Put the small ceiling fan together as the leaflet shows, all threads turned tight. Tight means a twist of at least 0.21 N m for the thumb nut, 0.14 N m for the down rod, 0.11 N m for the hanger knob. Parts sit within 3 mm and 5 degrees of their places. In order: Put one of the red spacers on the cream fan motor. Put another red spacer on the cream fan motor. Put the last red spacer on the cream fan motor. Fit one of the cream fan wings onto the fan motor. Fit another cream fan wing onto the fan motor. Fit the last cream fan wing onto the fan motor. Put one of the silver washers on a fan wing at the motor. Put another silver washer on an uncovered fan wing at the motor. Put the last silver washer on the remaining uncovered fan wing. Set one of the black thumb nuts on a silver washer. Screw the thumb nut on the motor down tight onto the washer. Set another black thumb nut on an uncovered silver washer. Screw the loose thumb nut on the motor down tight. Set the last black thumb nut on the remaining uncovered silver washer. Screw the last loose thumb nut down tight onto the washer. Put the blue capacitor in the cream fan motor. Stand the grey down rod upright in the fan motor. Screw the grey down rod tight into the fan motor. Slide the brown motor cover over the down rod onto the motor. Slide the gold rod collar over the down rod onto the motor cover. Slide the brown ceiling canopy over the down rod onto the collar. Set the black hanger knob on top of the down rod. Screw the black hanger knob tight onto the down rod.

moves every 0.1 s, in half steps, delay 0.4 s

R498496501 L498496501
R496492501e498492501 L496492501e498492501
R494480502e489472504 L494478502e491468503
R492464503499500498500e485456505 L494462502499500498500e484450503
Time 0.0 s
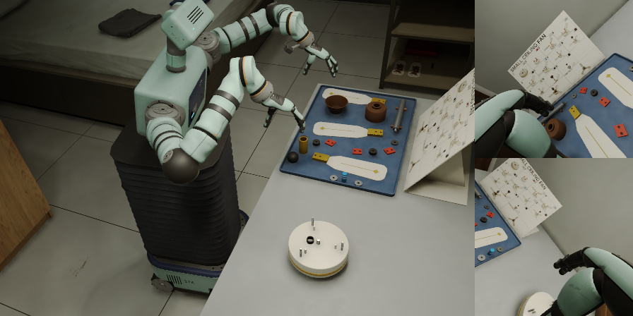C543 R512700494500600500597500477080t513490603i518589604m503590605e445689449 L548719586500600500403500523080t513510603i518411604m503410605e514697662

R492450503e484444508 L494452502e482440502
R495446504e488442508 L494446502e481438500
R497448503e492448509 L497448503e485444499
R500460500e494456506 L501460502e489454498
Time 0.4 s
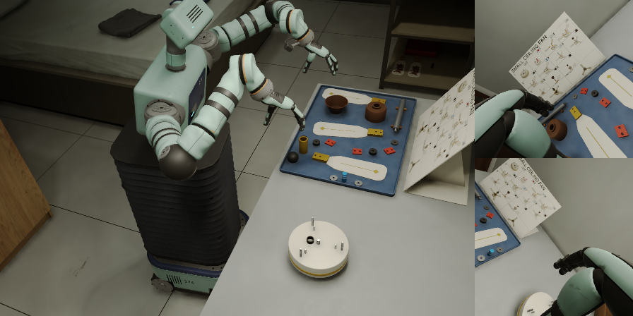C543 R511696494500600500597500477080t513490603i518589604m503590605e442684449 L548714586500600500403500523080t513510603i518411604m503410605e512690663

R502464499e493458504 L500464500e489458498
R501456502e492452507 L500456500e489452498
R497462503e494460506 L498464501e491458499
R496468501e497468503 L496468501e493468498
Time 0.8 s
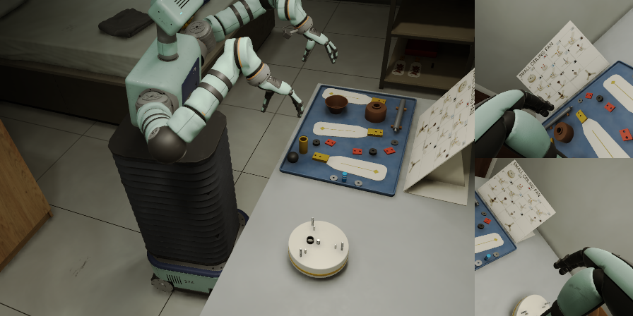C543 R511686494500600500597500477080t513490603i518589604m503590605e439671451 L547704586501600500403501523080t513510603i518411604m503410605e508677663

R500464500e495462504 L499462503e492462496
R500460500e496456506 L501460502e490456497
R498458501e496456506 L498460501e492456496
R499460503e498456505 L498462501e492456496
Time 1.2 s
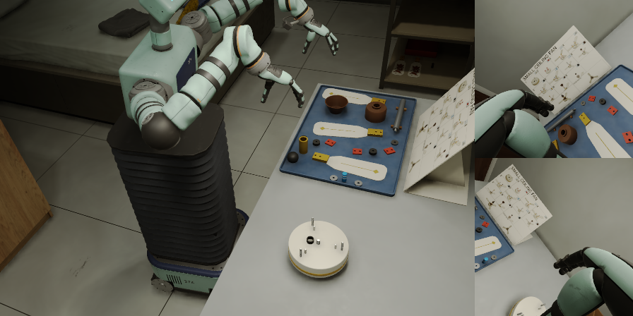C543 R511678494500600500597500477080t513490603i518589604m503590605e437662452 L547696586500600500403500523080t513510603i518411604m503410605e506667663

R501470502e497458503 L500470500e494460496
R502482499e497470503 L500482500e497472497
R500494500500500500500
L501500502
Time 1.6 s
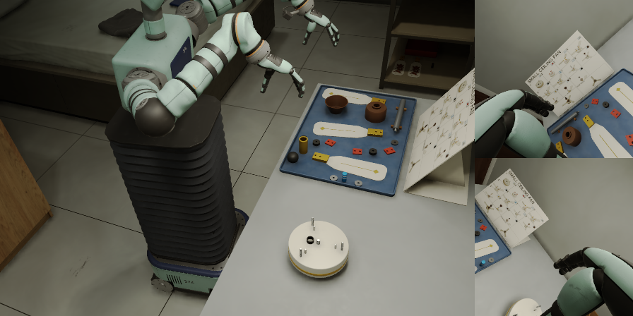C543 R511669494500600500597500477080t513490603i518589604m503590605e436652453 L548687586500600500403500523080t513510603i518411604m503410605e503657663

hold
L498494501500500500500
hold
B501500498
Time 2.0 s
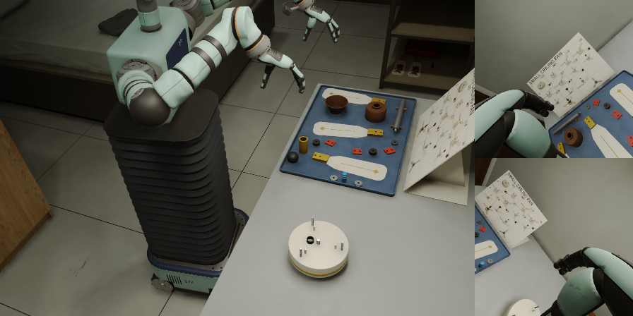C543 R512668494500600500597500477080t513490603i518589604m503590605e435648453 L548686586500600500403500523080t513510603i518411604m503410605e503654662

B504498488
B508495474
B513492460
B517490447
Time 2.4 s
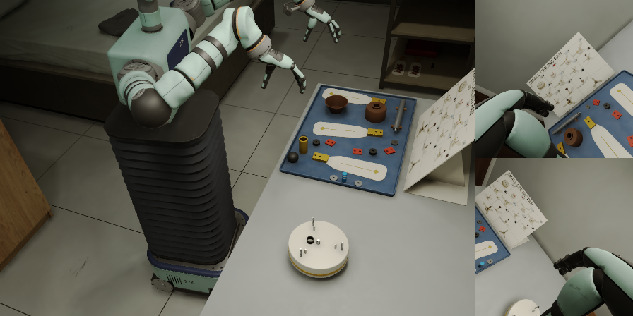C543 R511668493500600500597500477080t513490603i518589604m503590605e435648453 L548686586500600500403500523080t513510603i518411604m503410605e503654662

B520488437
B521486432
L494494501500500500500 B522486430
L492492502 B521486431
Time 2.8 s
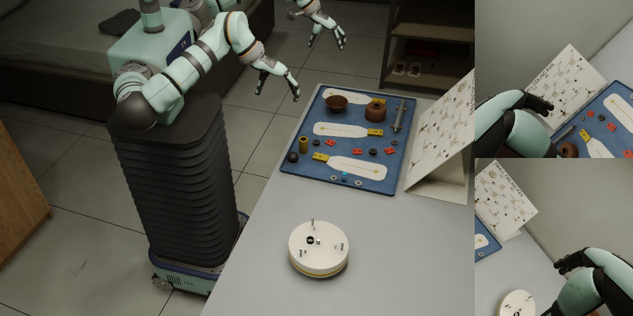C543 R505667479500600500594500466080t513490603i518589604m503590605e425648447 L553686566500600500406500534080t513510603i518411604m503410605e517654646

B520488436
B517489445
B514492457
B509494471
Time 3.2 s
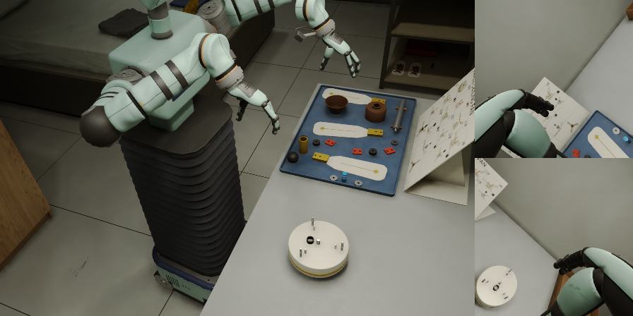C543 R490668452500600500585500447080t513490603i518589604m503590605e403648439 L554686527500600500415500553080t513510603i518411604m503410605e536653615

R500494508 B505497485
B503499491
B506500483
B511500469
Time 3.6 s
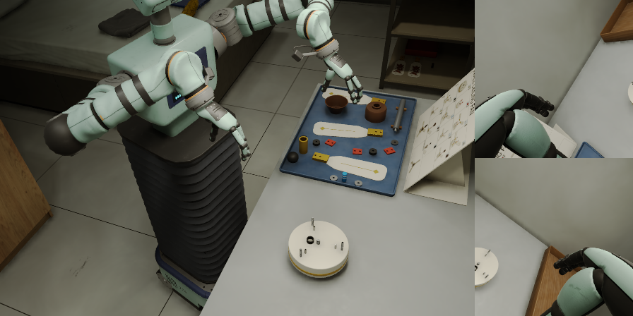C543 R476668436500600500576500436080t513490603i518589604m503590605e389648436 L550686502500600501423500564080t513510603i518411604m503410605e544653592

B516499455
B521498443
B524498435
B526498431
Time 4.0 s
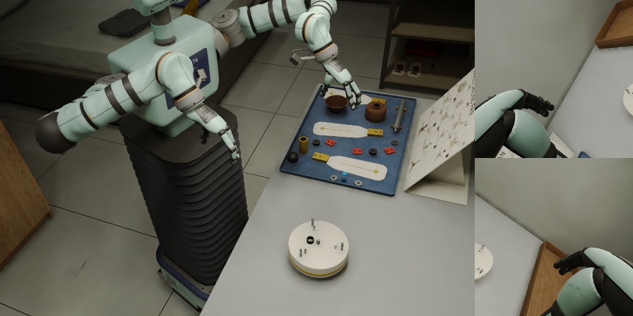C543 R470667434500600499573499431080t513490603i518589604m503590605e384648436 L548685495500600500427500569080t513510603i518411604m503410605e548653583

B526498430
B524498433
B521498439
B518498449
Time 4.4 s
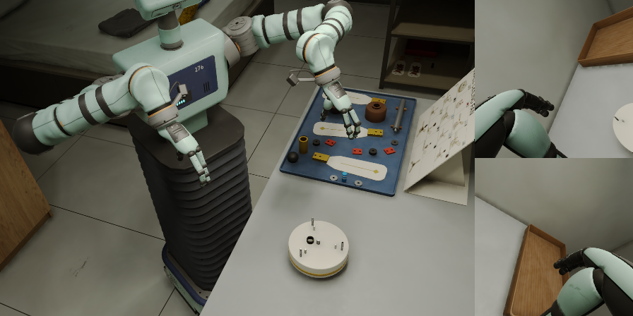C543 R454668418500600500558500419080t513490603i518589604m503590605e369648438 L542686463500600500442500581080t513510603i518411604m503410605e557654551

B514499462
B509499476
hold
hold
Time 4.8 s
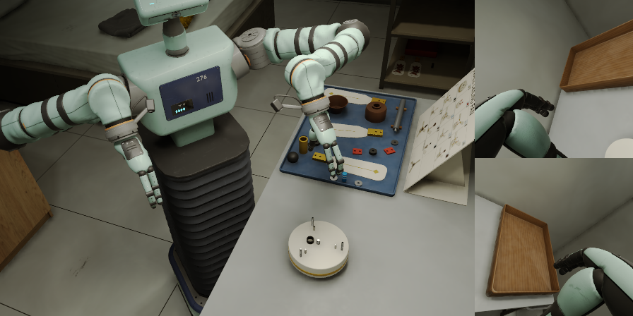C543 R433668408500600500542500409080t513490603i518589604m503590605e353648444 L528686437500600500458500591080t513510603i518411604m503410605e560653520

hold
hold
hold
hold
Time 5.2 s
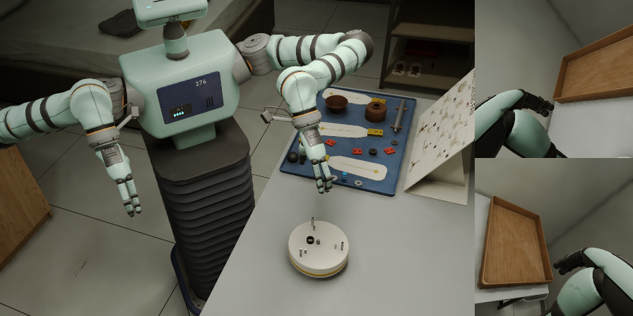C543 R428668406500600500538500407080t513490603i518589604m503590605e350648446 L524686430500600500462500592080t513510603i518411604m503410605e560653512

hold
hold
hold
hold
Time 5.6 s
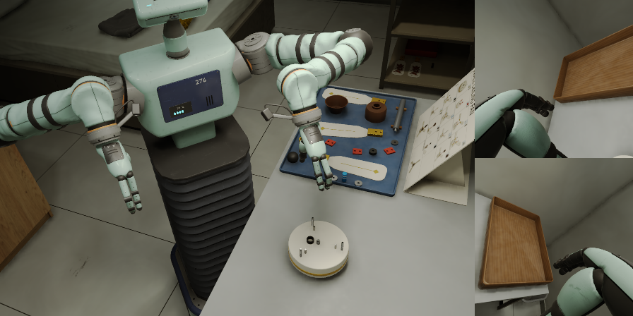C543 R428667407500600500538500408080t513490603i518589604m503590605e351648446 L524686431500600500462500592080t513510603i518411604m503410605e560654512

E509502
E531507
E564515
E596523
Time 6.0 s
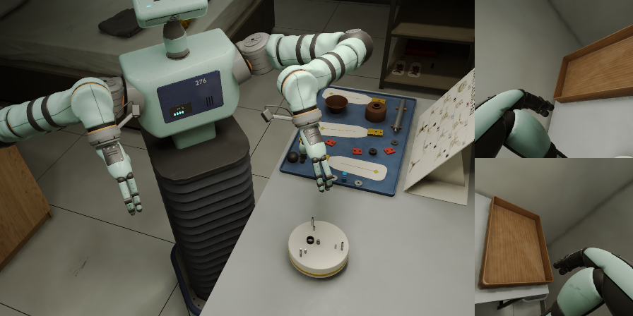C543 R428667407500600500538500408080t513490603i518589604m503590605e350648446 L524686431500600500462500592080t513510603i518411604m503410605e560653512

E622529
E637533
E638533
E626530
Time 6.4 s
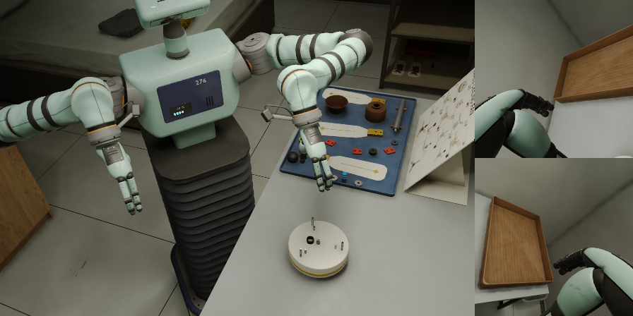C543 R428668407500600500538500408080t513490603i518589604m503590605e350648446 L524686431500600500462500592080t513510603i518411604m503410605e560653512

E601524
E567516
hold
hold
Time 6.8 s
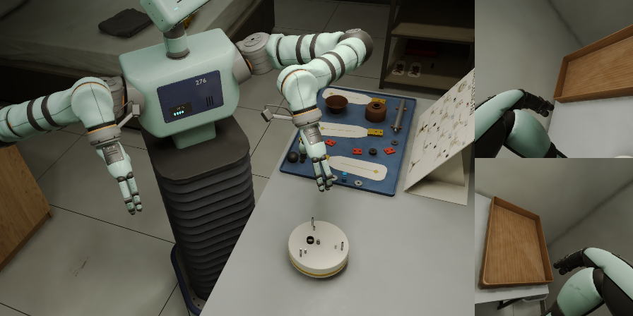C543 R428667407500600500538500408080t513490603i518589604m503590605e350648446 L524686431500600500462500592080t513510603i518411604m503410605e560653512

hold
hold
hold
hold
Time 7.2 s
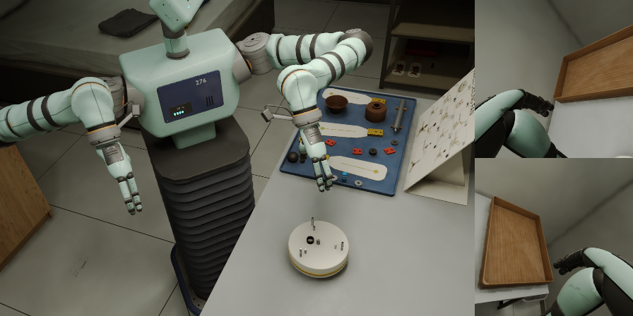C543 R428667407500600500538500408080t513490603i518589604m503590605e350648446 L524686431500600500462500592080t513510603i518411604m503410605e560653512

hold
L499498502
L497504505502504501500
L495512505505508503500e503522493
L492520508507512504500e507536494
R500498502 L491530512508518506500e509544494
L489536515510524508500e509560496
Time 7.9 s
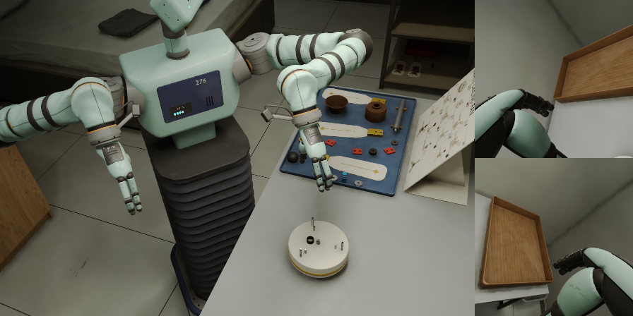C543 R428667407500600500538500408080t513490603i518589604m503590605e350648446 L524686431500600501463499593080t513510603i518411604m503410605e560654512

L490540519511528512500e510572498
L495546524509530514500e512578509
L501552529508532517500e512592516
L508550533507534519500e507600523
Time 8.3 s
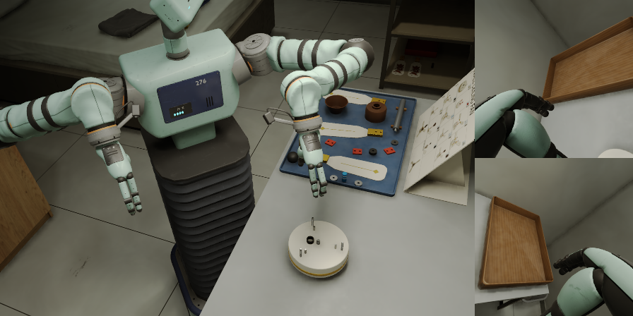C543 R428668407500600500538500408080t513490603i518589604m503590605e350648445 L522693433496600508476492597080t513510603i518411604m503410605e562664511

L520556541503532520500e504610534
L533558546499530521500e502610551
L544562555495528522500e497610564
L559564566490522521500e490608578
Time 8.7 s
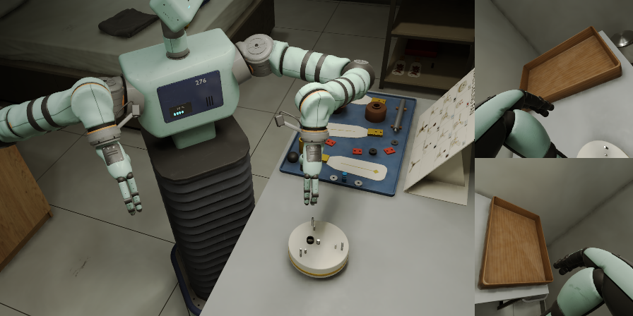C543 R428668407500600500538500408080t513490603i518589604m503590605e350648446 L522704439486598516502484599080t513510603i518411604m503410605e564683515

L572568578488518519500e483604592
L583572589485512514500e473594605
L588574605484506510500e465582615
L590574623484502504500e459566623
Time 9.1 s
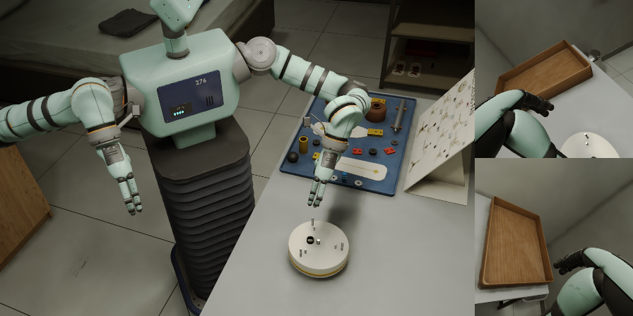C543 R428668407500600500538500408080t513490603i518589604m503590605e350648446 L531718451474595516524491597080t513510603i518411604m503410605e564707530

L590570637487498497500e454550626
L587562650490494492500e451532624
L581554660493492487500e447518623
L569542664496492482500
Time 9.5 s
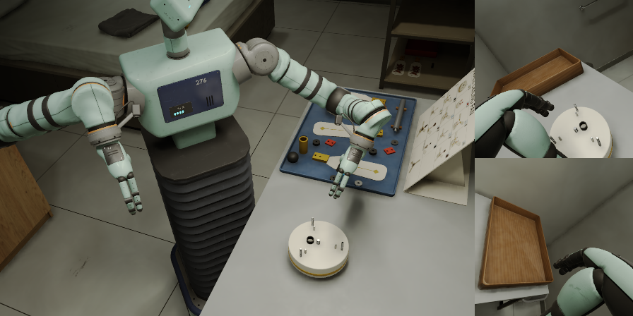C543 R428668407500600500538500408080t513490603i518589604m503590605e350648446 L550734473466594505530506595080t513510603i518411604m503410605e556726556

L559528663499492480500
L547518657503492477500
L536506646505494476500
L526496629508496480500
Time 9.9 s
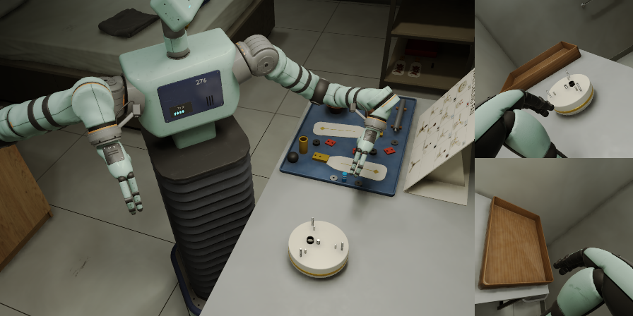C543 R428667407500600500538500408080t513490603i518589604m503590605e351648445 L569747507474597495525511596080t513510603i518411604m503410605e544731583

L519490608508498482500
L512488587507498486500e470472548
L507490564506498490500e480476536
L502492536504500493500
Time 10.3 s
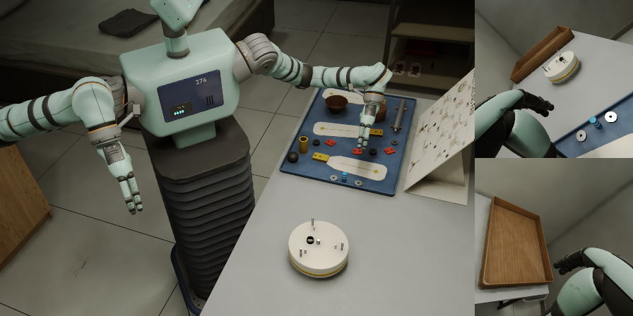C543 R428667407500600500538500408080t513490603i518589604m503590605e351648445 L578749540491600496521506598080t513510603i518411604m503410605e532727602

L499494515
hold
hold
hold
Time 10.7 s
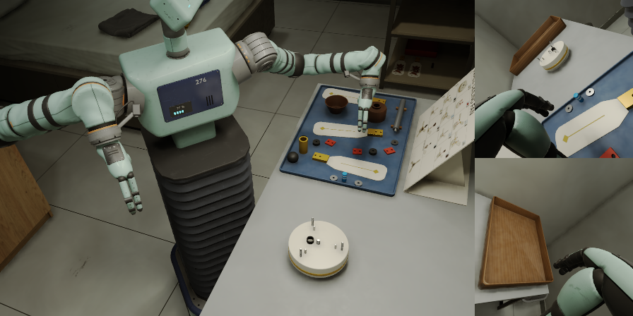C543 R428668407500600500538500408080t513490603i518589604m503590605e351648445 L581747555500600499520501598080t513510603i518411604m503410605e527722610

hold
hold
L498494500
hold
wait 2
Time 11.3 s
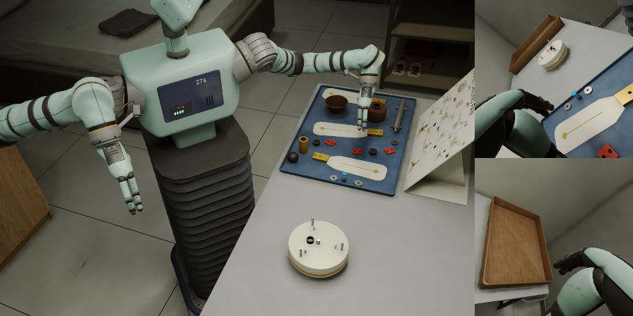C543 R428668407500600500538500408080t513490603i518589604m503590605e351648445 L581747555500600500521500598080t513510603i518411604m503410605e527722610

Lm500502500
Li498500500m500517498
Li496500500m500540486
Li496500500m501548466
Li497500500m502535461
Lm502515471
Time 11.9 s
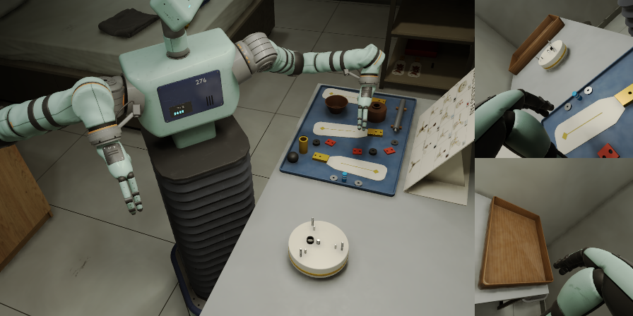C543 R428668407500600500538500408080t513490603i518589604m503590605e351648445 L581747555500600500521500598080t513510603i517411604m503415605e527722611

hold
Lm500500495
Lt500499500i500501500m500500498
L497496503t500494501i500506501
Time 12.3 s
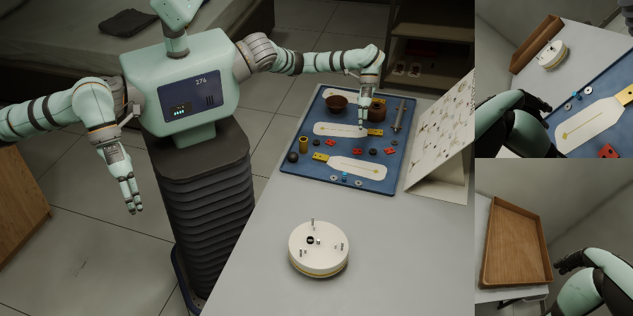C543 R428668407500600500538500408080t513490603i518589604m503590605e351648445 L581747555500600500521500598061t513510603i513411604m505463567e527722611

L495498503500498500500t500491499i499511497
L496524501t500488494i499515489
L498558500t500487488i500513487
L498582500t500489488i501509490
L500592500t499496493i500503496e473556457
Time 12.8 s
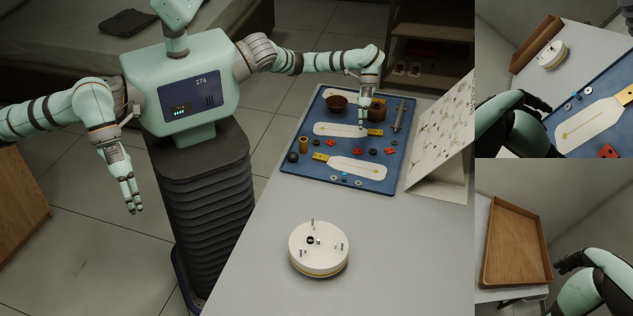C543 R428668407500600500538500408080t513490603i518589604m503590605e351648445 L580747555500600500520500598055t513507604i513415605m505463562e527722611

L500586500t500496496i500502499e477550454
L500570498t499500500e483536463
L498552500t500495500i501506499m500500499e490526474
L498536500t500498499i500501500m500500501
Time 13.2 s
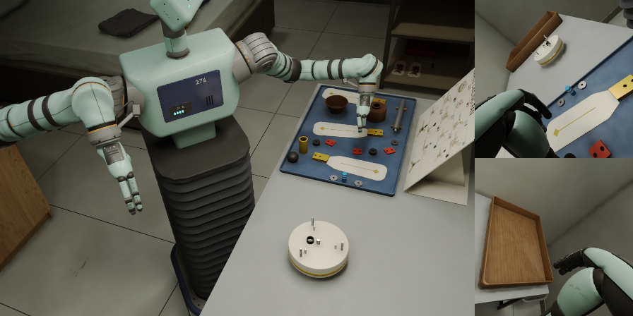C543 R428668407500600500538500408080t513490603i518589604m503590605e351648445 L580761555500600500520500598032t513492593i513432592m505463562e522731604

L498518500t500497499i500504499m500500499
L500504500t501500499i500498500m500500501
hold
L499496502500502500500
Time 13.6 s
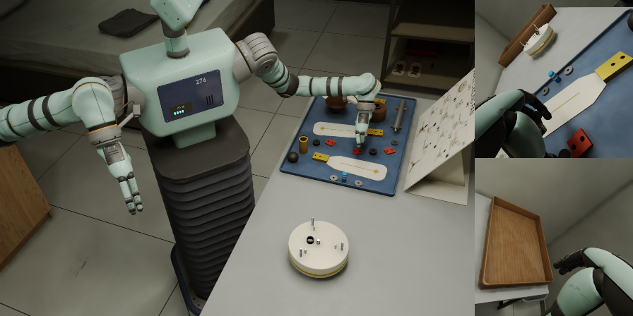C543 R428668407500600500538500408080t513490603i518589604m503590605e351648445 L580777555499600500520500598027t512489592i513435591m505463562e519738598

hold
hold
L499508502
L499522504
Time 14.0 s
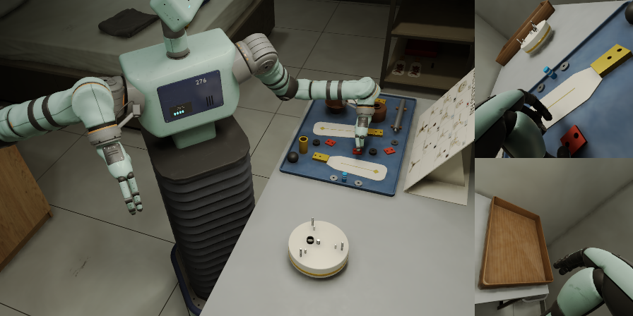C543 R428668407500600500538500408080t513490603i518589604m503590605e351648445 L580778555500600500520500598026t513488591i513434591m505463563e519738597

L499528504
L501528504t500499500i500501500
L500522502t500495500i500505500
L498514500
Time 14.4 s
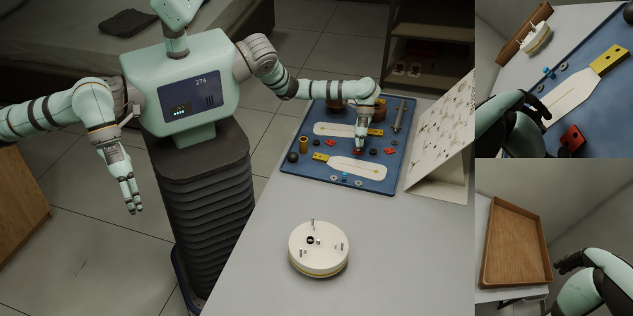C543 R428668407500600500538500408080t513490603i518589604m503590605e351648445 L580780555500600500521500598027t514488591i513434591m505463563e519739596

L499506502t500496500i500505500
L499500502i500505500
L498498500i500505500
Lt500503500i501505500
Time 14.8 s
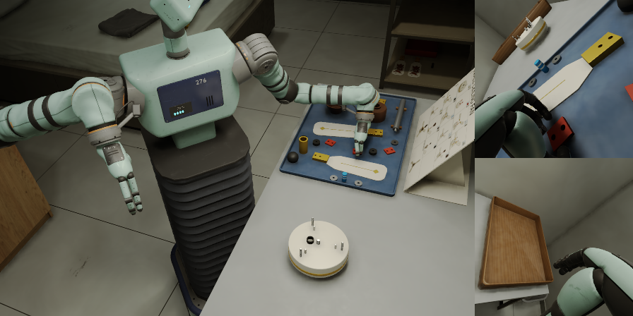C543 R428668407500600500538500408080t513490603i518589604m503590605e351648445 L581786556500600500521500598023t513486591i513436591m505463563e518740594

Lt500504500i501505500
Li501505500
Li500505501
Li500505500
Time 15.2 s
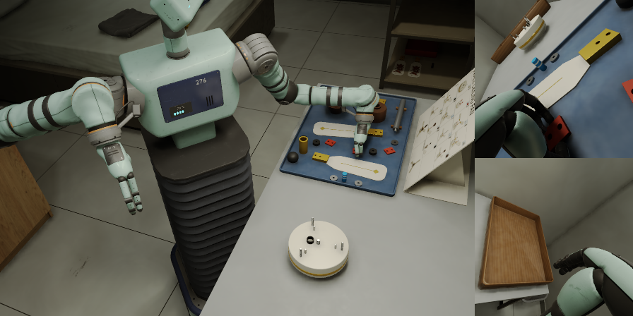C543 R428668407500600500538500408080t513490603i518589604m503590605e351648445 L580787556500600500521500598018t513483591i514442591m505463563e518741594

Li500505500
Lt500497499i500501499
L500494502t500494499i500502498m500500498
L500488502t500492499i501504497m500500497
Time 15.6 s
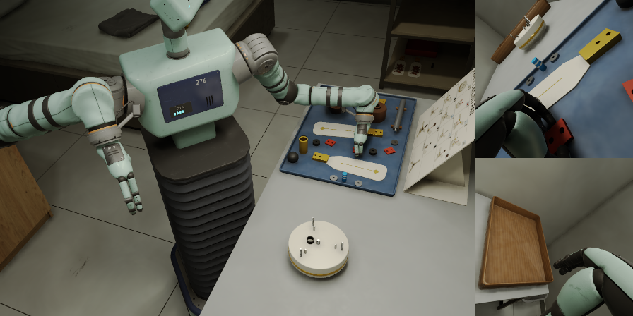C543 R428668407500600500538500408080t513490603i518589604m503590605e351648445 L580787556500600500521500598019t513487591i515448592m505463563e518741594

L498482500t500494499i501506497
L498478500t500495498i501509496m500500497e499498502
L498474500m500500497
L498470500i502509496
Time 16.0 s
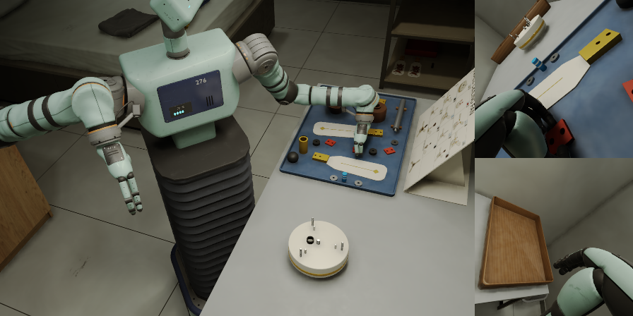C543 R428668407500600500538500408080t513490603i518589604m503590605e351648445 L581786556500600500521500598016t513484591i515448592m505463562e519740594

L499472502m500500497
L499478502
L498486500
L500492500m500500498
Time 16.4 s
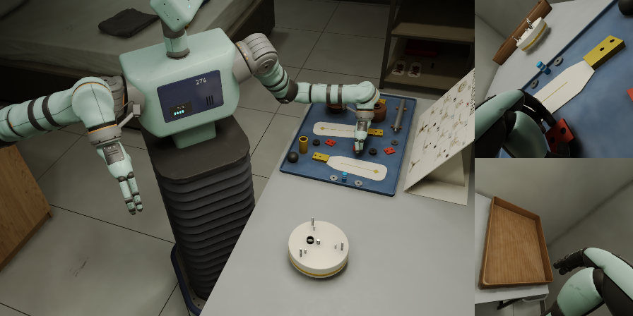C543 R428668407500600500538500408080t513490603i518589604m503590605e351648445 L580782556500600500521500598015t514483592i515447592m505463558e519739596

hold
hold
L494478491500506500500m500499498
L487460478502514500500
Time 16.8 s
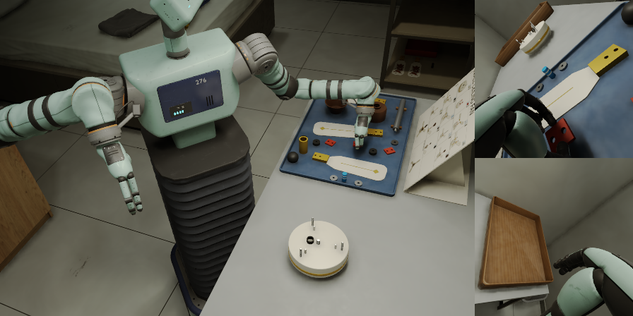C543 R428668407500600500538500408080t513490603i518589604m503590605e351648445 L580778556500600500521500598015t514483592i515447592m505463556e519738598

L476456460502520500500
L467456440502526501500e524488498
L457460420502532501500e532492488
L449466405502534501500e539494481
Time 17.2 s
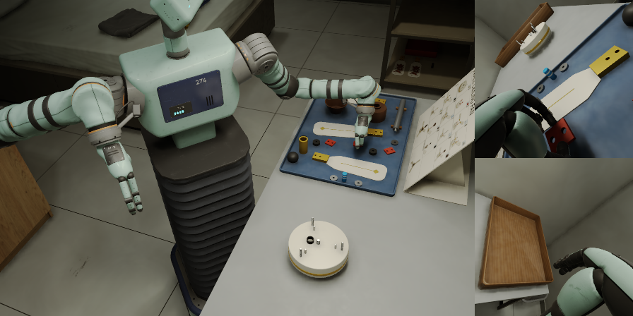C543 R428668407500600500538500408080t513490603i518589604m503590605e351648445 L580775554500600500524500597015t514483592i515447592m505463553e521736599

L443470398502534501500e544498469
L443472396502534501500e550500458
L443476396502534501500e553500444
L441480397502534501500e554500432
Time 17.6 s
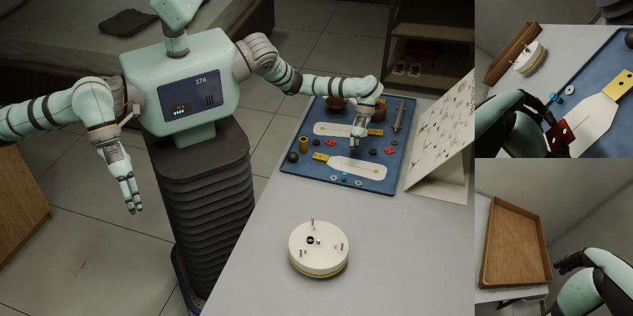C543 R428668407500600500538500408080t513490603i518589604m503590605e351648445 L572767540500600503544497590015t514483592i515447592m505462553e528734597

L441480397502534500500e552502422
L440482395502534500500e548502409
L440482395502534500500e542500398
L440482395502534500500e534498389
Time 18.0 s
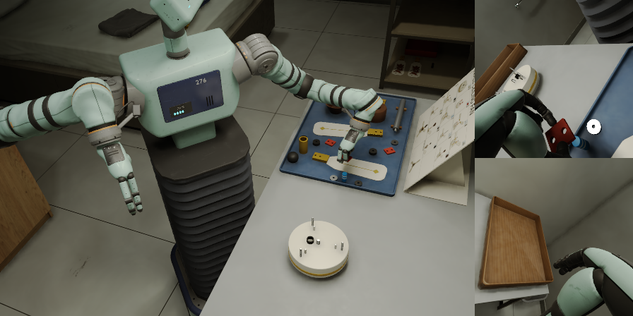C543 R428668407500600500538500408080t513490603i518589604m503590605e351648445 L560762517501600506566494575015t514483592i515447592m505462553e539734586

L438484393500534500500e524496381
L440488395500534500500e512494378
L444490402501532498500e500492379
L448494409501530498500e488492388
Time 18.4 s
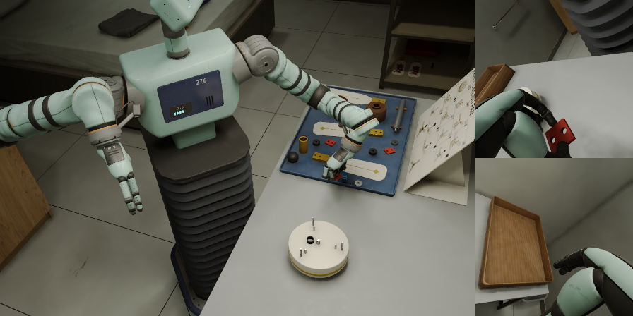C543 R428667407500600500538500408080t513490603i518589604m503590605e351648445 L547759494504600509583492556015t514483592i515447592m505462553e549733564

L456502424500526498500e480494406
L466510442500522498500e475498428
L477516464498516500500
L488518482498510500500
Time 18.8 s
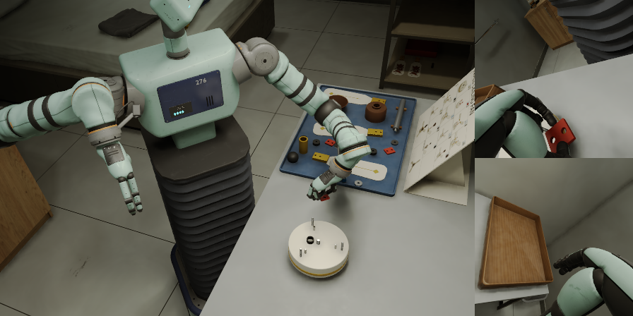C543 R428668407500600500538500408080t513490603i518589604m503590605e351648445 L535757472507599510594490533015t514483592i515447592m505462553e549731539

L495512495
hold
hold
hold
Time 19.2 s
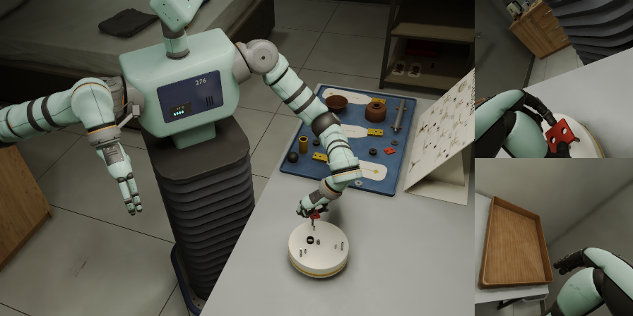C543 R428668407500600500538500408080t513490603i518589604m503590605e350648446 L528761460509599509598489519015t514483592i515447592m505462553e545732528

hold
hold
L501498504
hold
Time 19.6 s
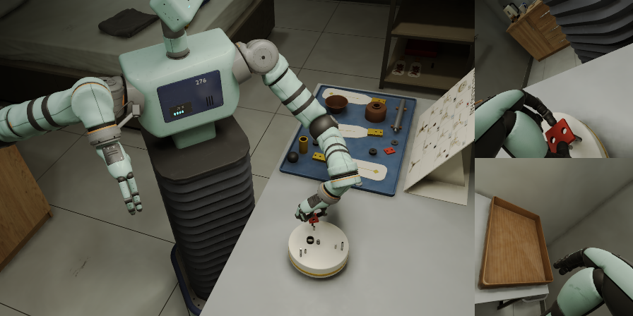C543 R428668407500600500538500408080t513490603i518589604m503590605e350648446 L528762460509599509598489518015t514483592i515447592m505462553e544732528

hold
L500496502
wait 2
L503498503
hold
L503498503
